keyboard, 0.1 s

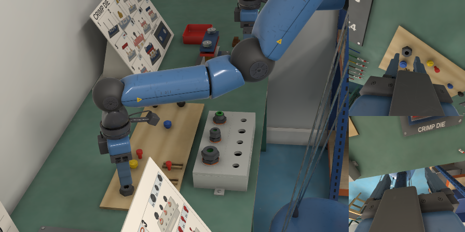R 173 727 1461, 0 100 0, 21 0 98, 94. L -187 798 963, 1 100 0, -18 0 98, 41. Base. Camera 857, -5 55 83, 100 8 0

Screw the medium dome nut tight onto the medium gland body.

L> a1 f3 q1
